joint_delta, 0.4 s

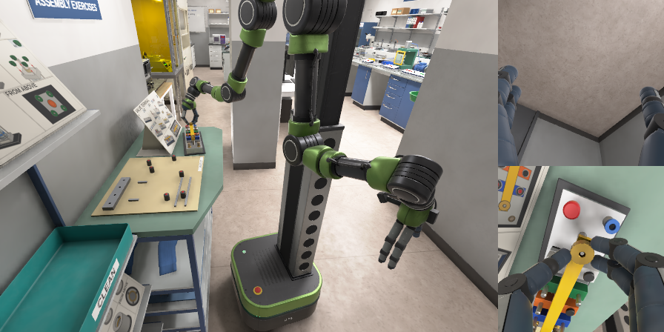R joints 64 20 73 41 -91 92, 366 -649 100, 1 0 -100, -91 -41 -1, 20, tips 0 -19 145, 12 19 146, -12 18 147. L joints 100 0 110 -44 -108 -94, -59 575 170, -4 6 -100, -95 -33 2, 126, tips 0 75 145, 12 -74 147, -12 -74 147. Torso joints 793. Base. Camera 447 871 649, -26 -82 -51, -96 29 2

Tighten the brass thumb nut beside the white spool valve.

R496483524489549570480t500520491i500484494m500484493 B500500500
